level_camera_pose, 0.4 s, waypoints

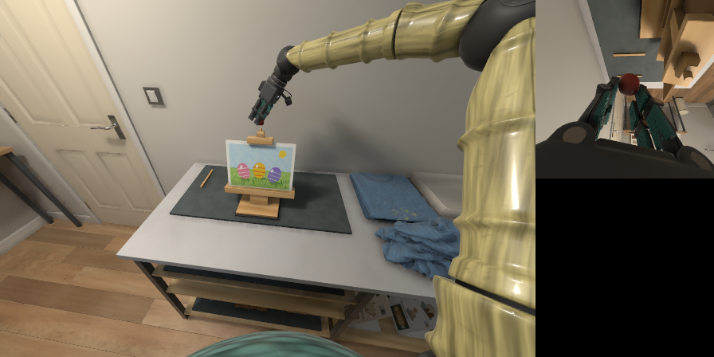R -43 243 750, -51 85 13, -42 -11 -90, 28. Base. Camera 1409, 0 60 80, 100 0 0
R489561437449585513458489410028 B500500500

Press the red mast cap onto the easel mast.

R491554421453587515441482421000
